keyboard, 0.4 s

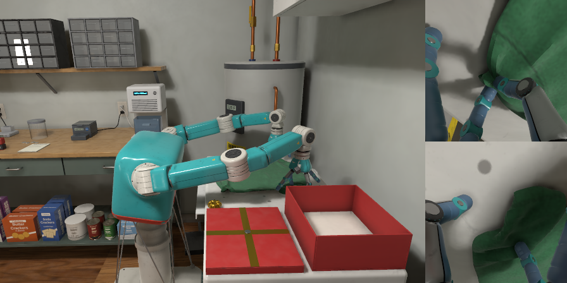R 333 506 1023, -1 100 0, -36 -1 93, 70, tips 0 -42 123, 96 0 108, 0 42 123, -96 0 109. L 320 509 1380, 1 100 -1, 19 -1 -98, 0, tips 0 5 123, 75 0 122, 0 -7 125, -76 0 122. Base. Camera 529, 0 29 96, 100 2 0

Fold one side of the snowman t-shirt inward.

R> a12 r31 w7 e3 x1
